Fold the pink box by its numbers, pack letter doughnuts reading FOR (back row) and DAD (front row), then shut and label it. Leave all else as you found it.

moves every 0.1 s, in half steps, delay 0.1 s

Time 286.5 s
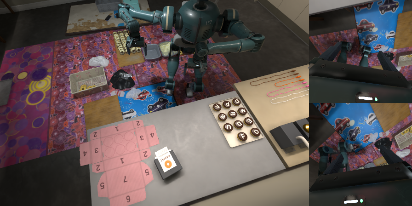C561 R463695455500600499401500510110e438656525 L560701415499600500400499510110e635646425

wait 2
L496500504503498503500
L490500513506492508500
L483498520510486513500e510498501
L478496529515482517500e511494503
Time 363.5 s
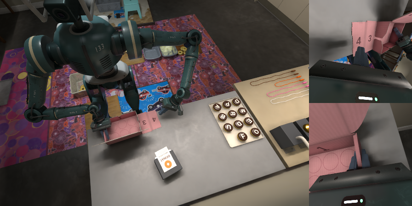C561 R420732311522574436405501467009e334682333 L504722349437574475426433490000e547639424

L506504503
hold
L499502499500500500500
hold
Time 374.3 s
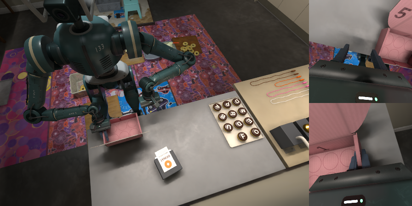C561 R421729308520574436405500469009e335680331 L493702344508597478406500467066e542658409

L534498505
hold
L501502499
hold
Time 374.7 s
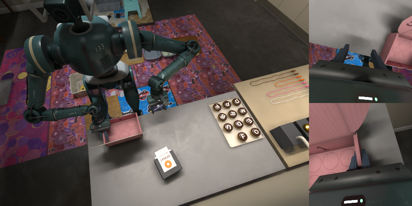C561 R421729308520574436405499469009e335680331 L502701345508597478406500467066e545649415

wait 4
R499500501
hold
R500500503
hold
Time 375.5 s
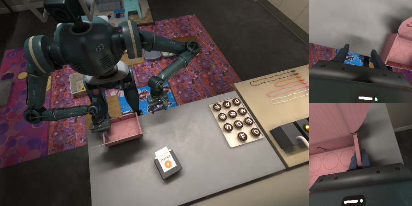C561 R421729308520574436405500469009e335680331 L502701345508597478406500467066e545649415

hold
hold
B500501500
B500504500
B500508499
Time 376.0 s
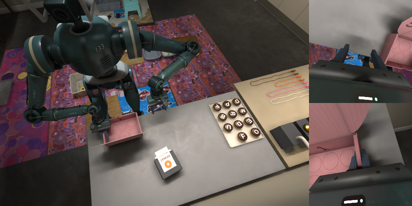C561 R421729308520574436405500469009e335680331 L502701345508597478406500467066e545650415

B500511498
B501513498
B501516498
B501519498
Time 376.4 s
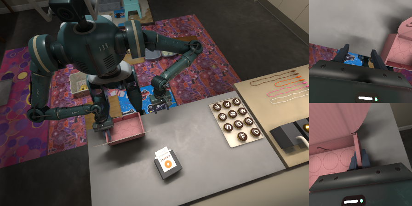C561 R425729309520574436405500470009e339680332 L506701346508597478405500468066e550650416

B501522498
B501524498
B501527497
B501529496
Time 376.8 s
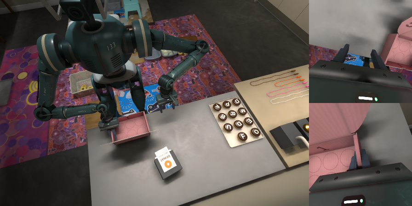C561 R434729311519574436404500470009e347680335 L515701347508597478405500468066e558650417

B501531496
B501533496
B501534496
B501536496
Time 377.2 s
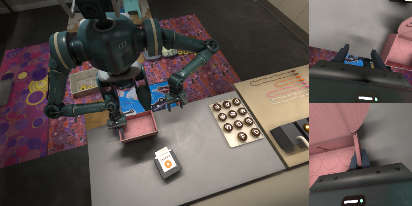C561 R446729313519574436404500472009e359680338 L528701349508597478405500469066e571650418

B502537496
B502539496
B502539496
B501540495
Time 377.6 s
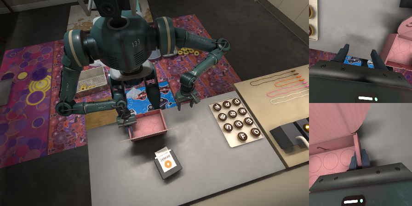C561 R460729316518574435404500473009e374680342 L543701350507597477404500471066e587650419

B501541495
B502541495
B502541496
B502540496
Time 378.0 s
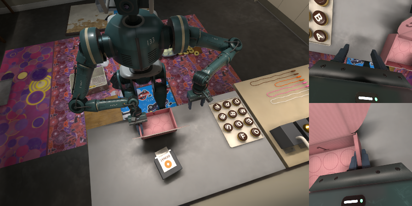C561 R476729319517574435403499474009e390680346 L559701352507597477404500472066e604650420

B501539495
B501539495
B501538496
B502537496
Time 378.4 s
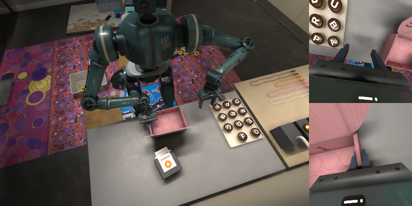C561 R491729322516574435403500475009e405680350 L574701354507597477404500473066e620650421

B502536496
B502534496
B501532496
B501530496
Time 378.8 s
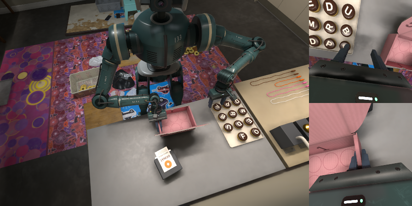C561 R505729324515574435403499477009e420680353 L589702355506597477403500474066e636650421

B501528497
B501526497
B501523497
B501521498
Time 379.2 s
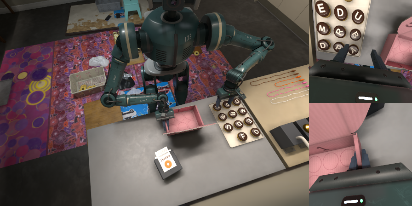C561 R516729325515574435403499478009e431680355 L599702355506597477403500475066e648650422

B501518498
B500515498
B500512499
B500509499
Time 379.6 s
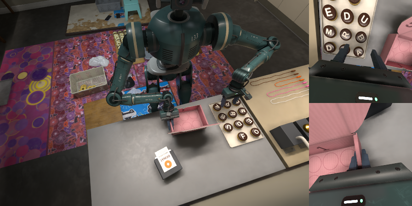C561 R522729326514574435402499478009e439680357 L606702356506597477403500476066e655650422

B500506499
B500503499
hold
hold
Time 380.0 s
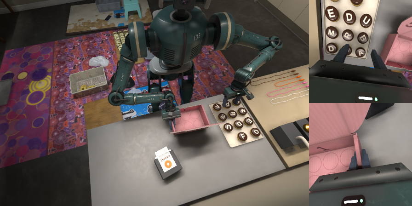C561 R524729327514574434402499478009e441680357 L608701356506597477403500476066e658650422

R507500484
R516500466
R527500448500498500500
R533500437
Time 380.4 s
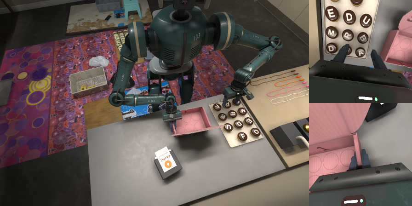C561 R526729322514574434402499478009e443680356 L608701356506597477403500476066e658650422

R532498431501496499500e529486472
R534498430500496497500e530484471
R532498431e532486475
R532500434e536488479
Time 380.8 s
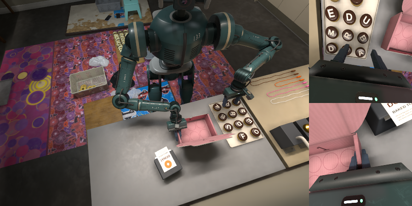C561 R533729307516574435403499476009e449678351 L608702356506597477403500476066e658650422

R528506444501498499500
R522512457 L503502497501498501500
R511516477499498499500 L512510479509488505500
R504516493 L526522456514476511500
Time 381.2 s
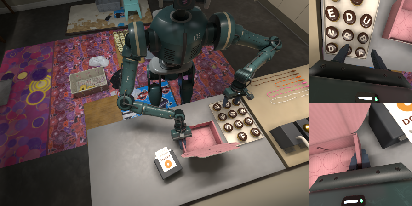C561 R539731296516575436403500475009e456676347 L609702355506597478403500475066e658650422

R500512500 L541534431524464518500
R499504501500500500517 L550540415530454523500
L553542407532450525500
R499502501 L553540407532452522500
